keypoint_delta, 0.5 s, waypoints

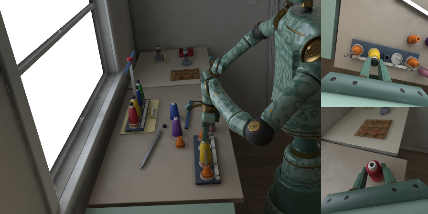R 180 866 2030, -34 64 69, 89 0 45, 41. L 95 783 1254, -19 98 -1, 6 2 100, 21. Base. Camera 936, -5 45 89, 99 11 0

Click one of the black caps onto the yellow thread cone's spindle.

R500500499505499503497499499 L499500500501501512499500486 B500500500
